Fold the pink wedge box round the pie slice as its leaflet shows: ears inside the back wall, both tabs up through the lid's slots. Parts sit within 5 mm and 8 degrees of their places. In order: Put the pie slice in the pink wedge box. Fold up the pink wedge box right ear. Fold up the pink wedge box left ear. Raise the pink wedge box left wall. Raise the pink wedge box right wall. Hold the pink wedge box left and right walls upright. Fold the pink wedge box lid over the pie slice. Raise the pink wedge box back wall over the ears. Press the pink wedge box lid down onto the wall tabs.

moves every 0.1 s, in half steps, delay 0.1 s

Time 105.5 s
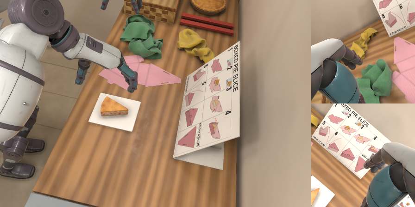C555 R481634356500600500600500501119t521486652i530630654m506630655e410630261 L481658477500600499400500499119t522514652i530370654m506370654e399660561

hold
R493504487500498500500 L508512488500502500500
R481510468500494503500 L522530468500506497500
R467518444500488503500 L535552445501508496500
R457524426500484506500 L543566428500510494500
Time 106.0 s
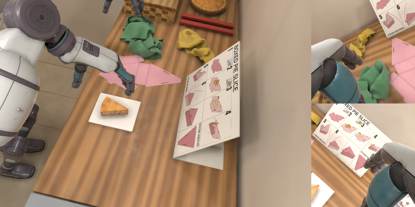C555 R478635352500600500600500504119t521486652i530630654m506630655e408631259 L484662474501600499400501502119t522514652i530370654m506370654e401661560

R449528417500482506500 L547574421500512494500
R447528417500482506500 L550576421500514494500e544536465
R448528418499482507500 L549576422498514493500e541536465
R448526418499482507500 L550576424498512493500e543538461
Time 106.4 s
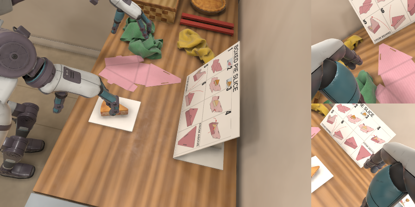C555 R468641335497600499599503516119t521486652i530630654m506630655e392639247 L494677458504600499401504510119t522514652i530370654m506370654e410668553

R449526417499482507500 L550576424498512493500e543542458
R449526417500482506500 L551576422498512493500e541542453
R451528421500484506500 L546576428498512493500
R454524429500484506500 L539578438500510494500
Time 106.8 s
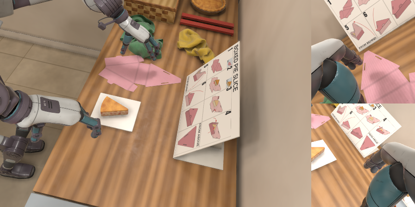C555 R458647318493600498595507529119t521486652i530630654m506630655e373646238 L504692442508600498402508519119t522514652i530370654m506370654e419676545

R463520443499488507500 L527574460500506494500
R475512457499490504500 L515562481
R484508474 L504546498
L499530501
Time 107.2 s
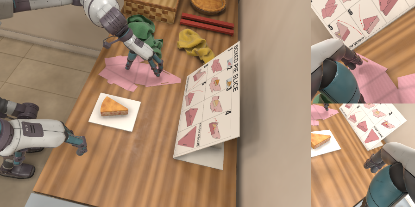C555 R451650307491600496592510537119t521486652i530630654m506630655e359651235 L509706435510599498403510522119t522514652i530370654m506370654e423684539

L499516501e495502506
hold
L501502501
hold
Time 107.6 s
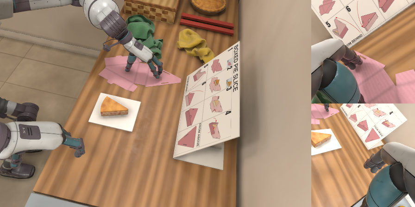C555 R450651307491599496592510537119t521486652i530630654m506630655e357651234 L509709435510599498403510522119t522514652i530370654m506370654e422686539

hold
L499504499
L494504497
L486504492
L477504487
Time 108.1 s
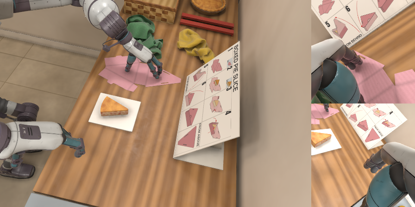C555 R450651307490599496592510537119t521486652i530630654m506630655e357651234 L508709434510599498403510522119t521513652i530370654m506370654e422686539

L473504482
L470504480
L471504481t502500500
L471504481t503500500
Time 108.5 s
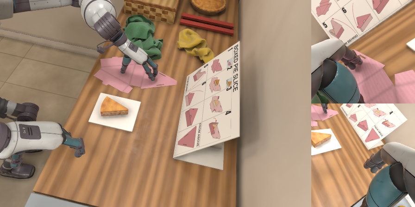C555 R450651307490599496592510537119t521486652i530630654m506630655e357651234 L503709431510599498403510522119t520513652i530370654m506370654e422687539

L480496486t503501500
L490486490t504501500
L497464497t503501500e506480503
L500444500t501500500e511468500
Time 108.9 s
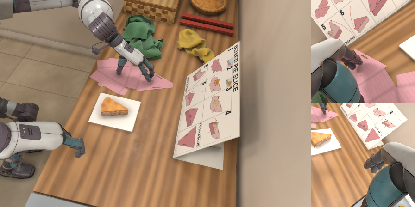C555 R450651307490599496592510537119t521486652i530630654m506630655e357651234 L500707429510599498403510522119t523514652i530370654m506370654e423687538

L500446500t499500500
Lt498500500
hold
L501502501
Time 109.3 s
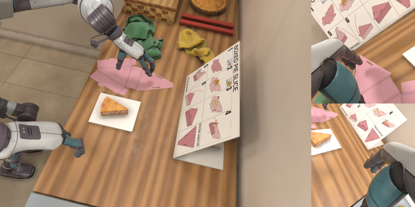C555 R450650307491599496592510537119t521486652i530630654m506630655e358651234 L499699428511599498403511522119t522514652i530370654m506370654e425682538

hold
hold
L491480478499480501500t500498501i500502501m500502500
L483460454497460503500t500495501i500505501m500505500
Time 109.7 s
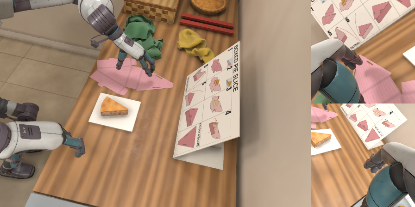C555 R450651307490599496592510537119t521486652i530630654m506630655e358651234 L500699429510599498403510521119t522514652i530370654m506370654e425682538

L477448429499442504500i500504501
L474454420499434504500t500495501i500505500m500505500e590448378
L475468424500438503500t500495501i500505500m500505500e577428389
L478480438500446503500t500497501i499500500m500501500e559422405
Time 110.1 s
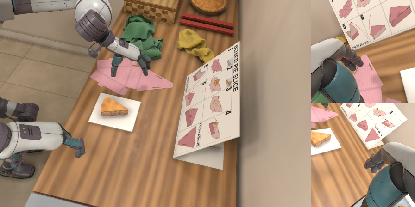C555 R450651306490599496592510537119t521486652i530630654m506630655e358651234 L495690415508600499402507481111t522508653i530377655m506376654e439677520

L479492447502452504500t500490501i500503501m500502500e546404419
L481492447500454503500t500499500i500501500m500502500e535368425
L483492445500452503500t500495501i500505501m500503500e525346421
L480494443499448504500t500503499i500498499m500501500e517352409
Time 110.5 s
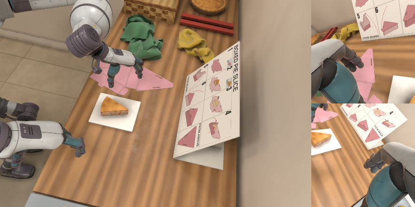C555 R450651307490599496592511537119t521486652i530630654m506630655e357651234 L491688404506600500414505448102t522502654i530380655m506379654e449657503

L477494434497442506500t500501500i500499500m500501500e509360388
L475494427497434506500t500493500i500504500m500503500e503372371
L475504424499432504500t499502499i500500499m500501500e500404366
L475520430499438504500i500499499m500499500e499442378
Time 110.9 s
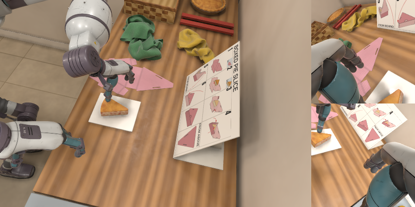C555 R450650307490599496592510537119t521486652i530630654m506630655e357651234 L486687390502600500444501417097t522500654i530382655m506381654e451629482

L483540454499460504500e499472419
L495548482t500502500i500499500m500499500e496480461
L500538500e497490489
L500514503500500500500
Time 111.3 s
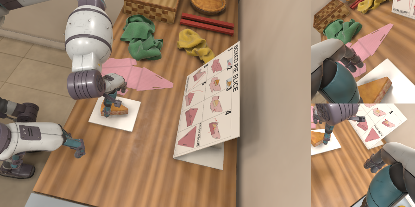C555 R450651306490599496592510537119t521486652i530630654m506630655e357651234 L483696382500600500466500406104t521505653i530379654m506380654e451620464

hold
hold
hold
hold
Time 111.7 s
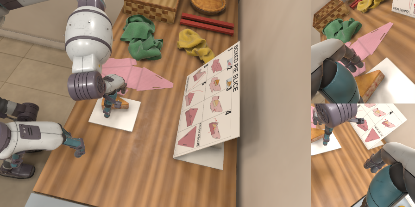C555 R450651307490599496592510537119t521486652i530630654m506630655e358651234 L483696382500600500466501406104t521504653i530380654m506380654e451619463

L499502518499504501500e492480517
L498502534500506500500e484460529
L498500540500506500500e484464534
L498500531500506500500
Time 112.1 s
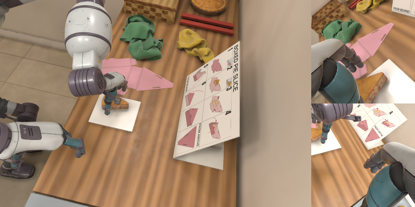C555 R450651307490599496592510537119t521486652i530630654m506630655e357651234 L483697386500600500463500407104t521504653i530380654m506380654e449616466

L499500518
hold
hold
hold
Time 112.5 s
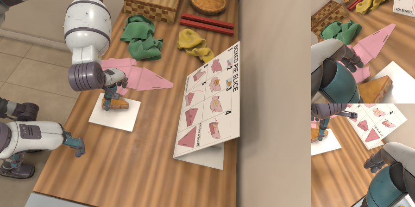C555 R450651307490599496592510537119t521486652i530630654m506630655e357651234 L482697389500600500461500408104t521504653i530380654m506380654e448614470

L500502500t500499500i500503500m500502500
L500506500t500496500i500506500m500505500
L501510501m500505500
L500512500t500496500i500506500m500505500
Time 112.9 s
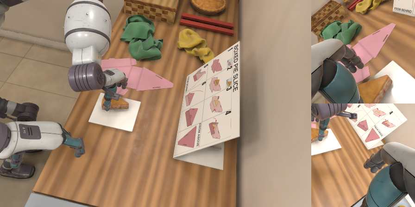C555 R450651307490599496592510537119t521486652i530630654m506630655e357651234 L482697389500600500461500408098t521502653i530384654m506383654e448614470

L500512500t500496500i500506500m500505500
L500512500t500496500i500506500m500505500
L500512500t500496500i500506500m500505500
L500512500t500496500i500506500m500505500
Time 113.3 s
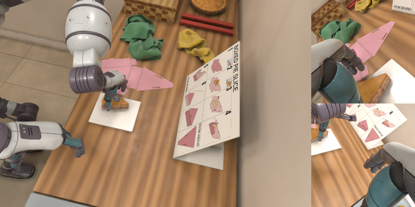C555 R450651307490599496592510537119t521486652i530630654m506630655e357651234 L482700389500600500461500408086t521497653i529391654m506389654e449615470

L500512500t500496500i500506500m500505500
L500512500t500496500i500506500m500505500
L500512500t500496500i500505500m500505500
L500512500t500496500i500505500m500505500
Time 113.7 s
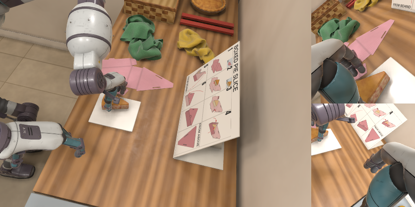C555 R450651307490599496592510537119t521486652i530630654m506630655e357651234 L482702389500600500461500408075t521492653i529398654m506395654e449617470

L500514500t500496500i500505500m500505500
L500514500t500496500i500505500m500505500
L500512500t500496500i500505500m500505500
L500508500t500496500i500505500m500505500
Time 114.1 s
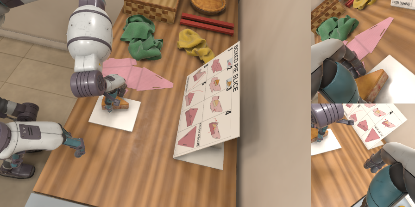C555 R450651307490599496592510537119t521486652i530630654m506630655e357651234 L482705389500600500461500408065t521488653i529404654m506401654e450619470

L500504500t500496500i501505500m500505500
Lt500496500i501504500m500505500
Lt500495500i500504500m500505500
Lt500495500i500504500m500505500
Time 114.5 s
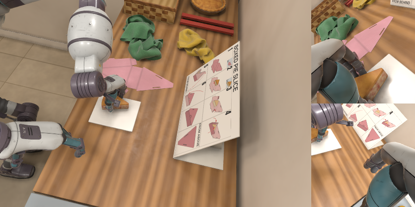C555 R450651307490599496592510537119t521486652i530630654m506630655e357651234 L482706389500600500461500408054t521483653i530410654m506407654e450619469

Lt500495500i500504500m500505500
Lt500500499i500504500m499500500
Li500504500
Lt500498500i500499500m500501500
Lt500493500i500501500m500503500
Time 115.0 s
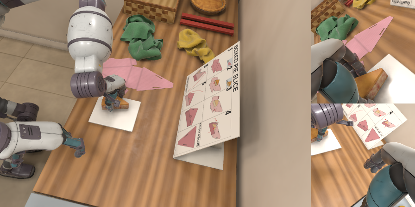C555 R450651307490599496592510537119t521486652i530630654m506630655e357651234 L482706389500600500461500408049t521482653i530415655m505409655e450619469

Lt500489499i500503499m500504499
Lt500489499i500505499m500504499
Lt500489499i500506499m500505499
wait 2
R506506514t500502501i500498501m500497500 L500472503500504500500e490476507
R514512532t500506501i500494501m500494500 L500448506500512500500
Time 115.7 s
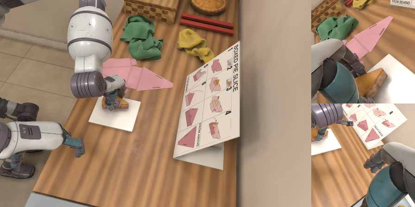C555 R450651307490599496592510537119t521486652i530630654m506630655e357651234 L482706389500600500461500408044t521478653i530416654m505411655e450619469

R520518552t500509501i500491501m500491500 L498450517500534500500t500491499i500506499m501506499
R522522564t500510501i500490500m500490500e544488511 L497478530499556501500
R528526573500502500500t500510500i500490500m500489500e551486513 L497494538499568501500
R529526574t500511500i500490500m500489500 L498498540499572501500
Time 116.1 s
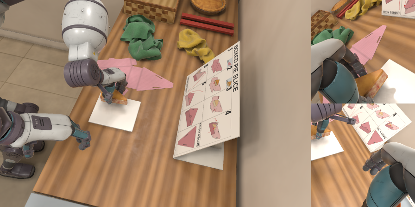C555 R453654316490599496592511537105t522495653i530620655m506621654e364650236 L482698392500600500442500419041t522477653i530418654m506413655e447613477

R529528574500502500500t500511500i500490500m500489500 L497498538500572500500e469498603
R529528574t500511500i500489500m500489500 L495500537500572500500e465504607
R529528574t500511500i500489500m500489500 L495500537499572501500e460510613
R528526576501502499500t500510500i500489500m500489500 L495500537499572501500e457520616
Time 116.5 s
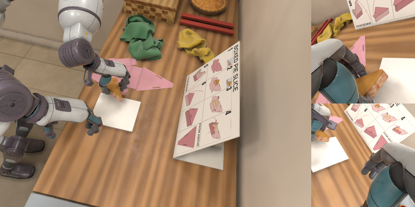C555 R460660331490599496593511535078t522509653i530607655m506607654e377648240 L482698400500600501410501457040t521477653i530418654m506413655e441612498

R526526571t500510500i500489500m500489500 L495500537497572500500e451526616
R525524567t500509500i500489500m500489500 L495498537497572500500t501490499i499505499m500505498e447532615
R523522557500502500500t500509500i500489500m500488500 L497498538499572501500e445538608
R520518549t500509500i500489500m500489500 L497500538497572503500e445540596
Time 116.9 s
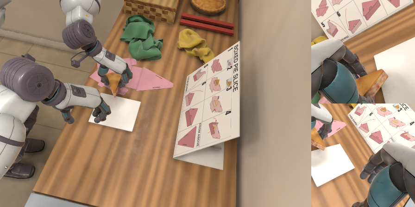C555 R465665346490599497593511535052t522521653i530593655m506593655e390647245 L481698407501600501400500507039t521476653i530419654m506414655e432617520

R515514536t500510500i500489500m500489500 L497502538497572503500e446540587
R509510528t500510500i500489500m500489500 L497500538496570502500e447540579
R505506515t500511500i500494500m500495500 L497498535496568502500e455534562
Rt500511500i500494500m500495500 L498498534499566501500
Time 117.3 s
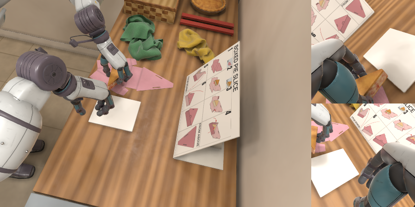C555 R468668354490599496593511534027t522532653i530579655m506580655e399647250 L480698415500600501416500555038t522475653i529419654m506414654e421624537

Rt500504499i500495499m500497499 L500498533499564501500
Ri500498500m500499500 L498500531497564503500e488578536
Rt500501500i500499500m500498500 L500500533497564503500e499598527
Rt500508498i500495498m500498499 L498504537500568503500e506586514
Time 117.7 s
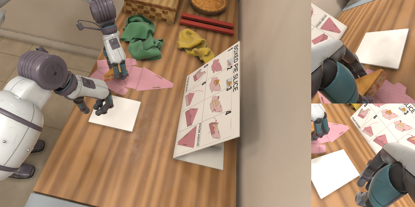C555 R469668354490599497594511534013t522540653i530573655m506575654e399646250 L480697421501600501449500586038t522475653i529419654m506414654e416633546

Rt501518495i500488496m500494498 L498502537500570503500e511558500
Rt500500501i500501500m500499500 L497498535500572503500e515538492
Rt500498501i500502501 L497500533500568503500e521534487
Rt499493502i500506502e500504500 L498506531500564503500e525528479
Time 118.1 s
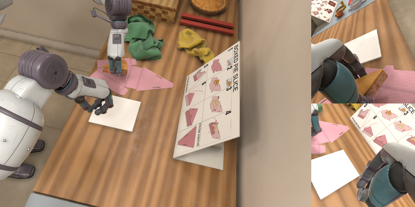C555 R469668355490599497594510534000t522550651i530567653m506571653e399646250 L479697429501600500496500600038t522475653i529419654m506415654e417646547

Ri500503501 L502510524500548503500
L500526514502528504500
L495536506503512503500
Rt500499501 L500516500
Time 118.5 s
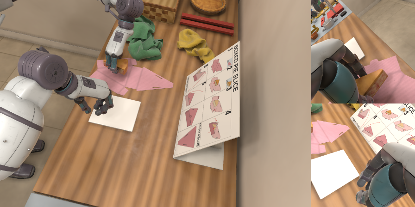C555 R469668355490599496593511534009t521544653i530573655m506573654e399646250 L479700434500600499530501595038t522475653i529419654m506415654e420652545

hold
L500498500
hold
L499506499
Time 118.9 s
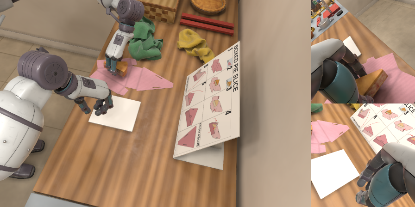C555 R469668355490599497594511534010t521543654i530573655m506573654e399646250 L479702434500600500531500595038t522475653i529419654m506415654e421653544

L496518496
L493524493
L494522497
L499514499
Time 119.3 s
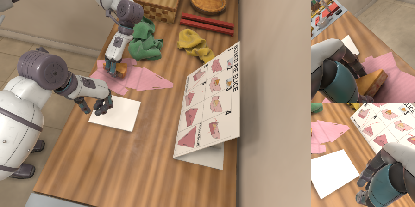C555 R469668355490599497594511534010t521543654i530573655m506573654e399646250 L478705434500600500531500595038t522475653i529419654m506415654e421654544

L500506500
hold
hold
R512512519499496501500 Lt500496500i500502500m500502500
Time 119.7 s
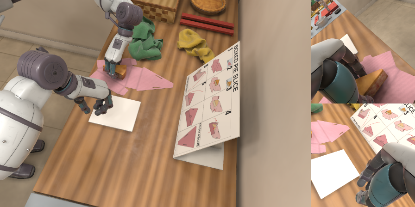C555 R469668355490599497594511534010t521543654i530573655m506573654e399646250 L478707433500600500531500595038t522475653i529419654m506415654e421655544

R522526540494492503500 L500500500t500499500i500499500m500499500
R536540564492488506500 Lt500501500
R543548577490486507500 L501494501
R546552582490484507500e584502565 L503472500t500501500i500499500m500499500
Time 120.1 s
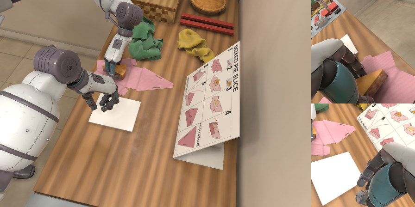C555 R474674363487599492591515539010t521543654i530573655m506573654e407647255 L478707433500600500531500595041t522476654i529417655m506413654e421655544

R543550582492484506500 L511448500500496500500t500501500i500499500m500499500e501476499
R542548581490484505500 L544450497499476501500t500505500i500495500m500494500e505468491
R542550581490484505500 L579466495499454501500t500508500i500488500m500491500
R546550582492484506500 L606490495499440501500t500509500i500485500m500489500
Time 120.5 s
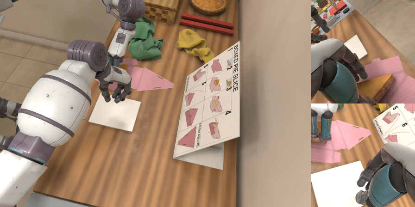C555 R483684380483597483585523548010t521543654i530573655m506573654e424647270 L483698433500600500521500598047t522479654i530414654m506410654e422651543

R546558582492484506500 L613506497500436500500t500509500i500485500m500489500e516488483
R546552582492484506500 L617510495500436500500i500490500m500492500e522484477
R540554577493484504500 L610512494499438499500t500503500m500495500e520480475
R529558557494488503500 L583534496500452497500t500500499
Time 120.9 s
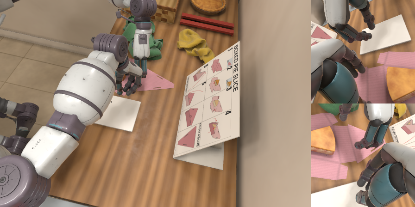C555 R492695396480595475577531555010t521543654i530573655m506573654e439650287 L506699432497600499477500597071t522489654i530397655m506397654e426648539

R515562536497494500500 L554556498498468496500t500499500
R503562517 L523570499500484497500t500499500
R502546504 L508556500
R500524500 L501532499
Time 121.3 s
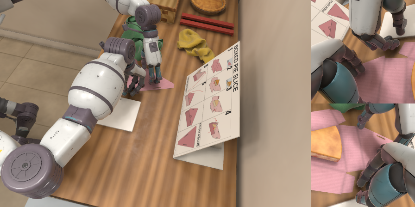C555 R495707403480594472575533558010t521543654i530573655m506573654e444655297 L516709432498600499458500591071t522488653i530396655m506396654e428649536

hold
hold
R503504500 Li501499500m500498501
hold
hold
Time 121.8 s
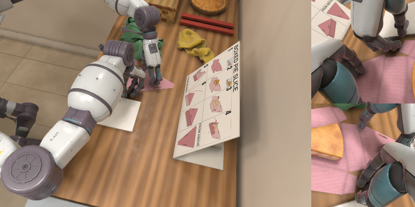C555 R495709403481594472575532558009t521543654i530572654m506573654e444657296 L516709431499600499458501591071t521488653i530396655m506397654e429651536

R501502501i500502500
R500502503
R497502506 Li500499500m500497501
R497500506
R497496506
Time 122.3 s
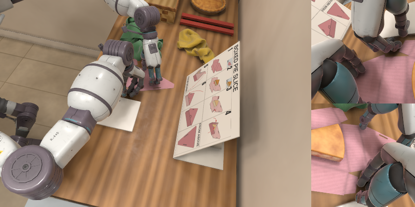C555 R494709404481594472575532558010t521543654i530573654m506573654e444657297 L516709431499600499458501591071t521488653i530396655m506397654e428651536

R497492503i501501501 Lm499497501
R495486506
R493482507 Lm499496501
R489482512i500499500
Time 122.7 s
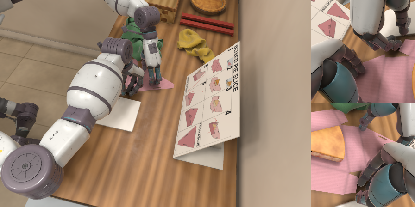C555 R493706404481594472575532557011t521543654i530575655m506573654e444656297 L516709431499600499458501591072t521489653i530396654m506397654e428651536

R486486512 Lt501499500m500496502
R483490515i500498499
R481496515 Lt502499500
R479504516
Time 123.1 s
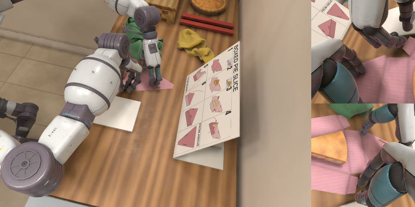C555 R490703406481594472575532557010t521543654i529573655m506573654e445654298 L516709431499600498458501591073t520489653i530395655m506396654e428651536

R481512512
R482518510i501502501 Lt502499500i500501500
R485522508i501504502 Lm499497501
R489526506i501506503 Lt503499500
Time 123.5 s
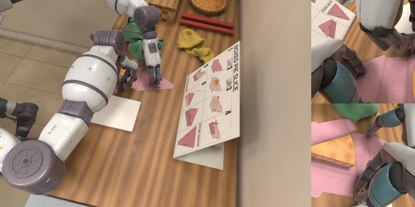C555 R486703410481594473575532558007t521542654i530567652m506573654e445654299 L516709432500600498458502591072t521488653i530396655m506395655e428651536

R494524500i500509503
R504504496i500510503
R511476494i499505501 L500516500
R515464492 L499498501e503492497
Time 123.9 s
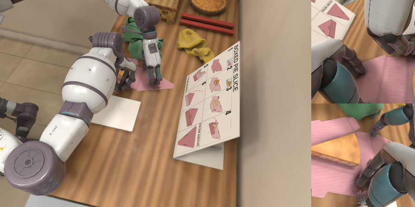C555 R485705409481594472575532558011t521542654i530576655m506573654e445656299 L516709431500600498458502591072t521489653i530396655m506396654e428651536

R515470492i500498499e499476499 L501480501t502498500e500482497
R511482494i500497499 L501478499t500499500
Ri500497499 Lt499500500m501502499
Lt498501500
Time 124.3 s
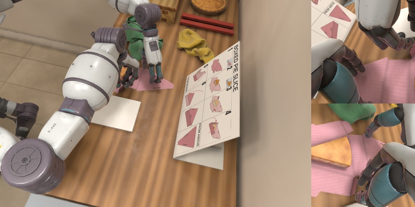C555 R488700408481594472575532558011t521543654i530574655m506573654e445651299 L516706431499600498458501591072t523487653i530396655m505393656e428648536

Lm501503499
hold
Lm500501500
hold
L492500512496498496500
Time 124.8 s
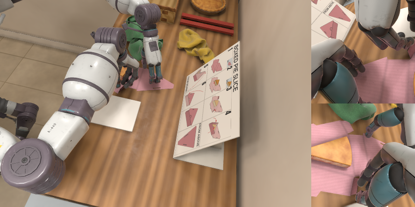C555 R487700408481594472575532558010t521542654i530574655m506573654e445651299 L516706431498600499458501591072t521488653i530396655m506396655e428648536

L478500535488496492500
R516496501503502500500 L471504555486496489500
R542490502508502497500 L472510565490498493500
R573490513518500492500 L484512564494500497500e453510544
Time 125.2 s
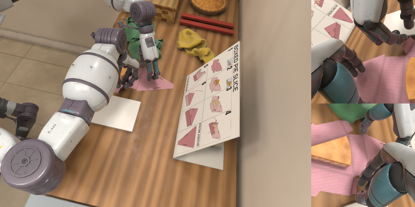C555 R488700408481594473575532558010t521542654i530574655m506573654e445652299 L513706437504600493456508590072t521488653i530396655m506396655e421651544

R593500535528494488500 L495508561e466506531
R598512554535490483500 L503502561e471508525
R595518562536490482500 L507502559e477506519
R572530549529492486500 L508498544e488504510
